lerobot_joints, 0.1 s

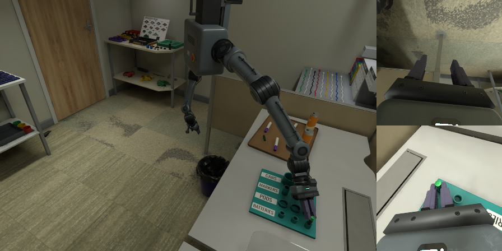R joints -43 87 -14 64 -25 -29 -12, 155 -919 789, -8 -76 -65, -99 10 0, 13. L joints 8 19 -125 58 34 -61 131, 69 224 441, 42 28 -87, -56 83 0, 60. Torso joints 404. Base. Camera -517 -1295 1581, 27 79 -56, 96 -29 4
{"right_j1.pos": -43.2, "right_j2.pos": 86.5, "right_j3.pos": -14.0, "right_j4.pos": 63.8, "right_j5.pos": -25.2, "right_j6.pos": -29.4, "right_j7.pos": -11.9, "right_grip.pos": 14, "left_j1.pos": 7.6, "left_j2.pos": 19.4, "left_j3.pos": -124.8, "left_j4.pos": 57.6, "left_j5.pos": 34.3, "left_j6.pos": -61.4, "left_j7.pos": 130.7, "left_grip.pos": 64, "t1.pos": 404.3, "forward.pos": 0.0, "left.pos": 0.0, "turn_left.pos": 0.0}

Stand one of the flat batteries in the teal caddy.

{"right_j1.pos": -38.8, "right_j2.pos": 82.4, "right_j3.pos": -13.6, "right_j4.pos": 61.8, "right_j5.pos": -24.4, "right_j6.pos": -31.2, "right_j7.pos": -18.2, "right_grip.pos": 9, "left_j1.pos": 7.6, "left_j2.pos": 19.3, "left_j3.pos": -124.8, "left_j4.pos": 57.6, "left_j5.pos": 34.2, "left_j6.pos": -61.4, "left_j7.pos": 130.7, "left_grip.pos": 64, "t1.pos": 404.4, "forward.pos": -0.1, "left.pos": -0.2, "turn_left.pos": 0.0}
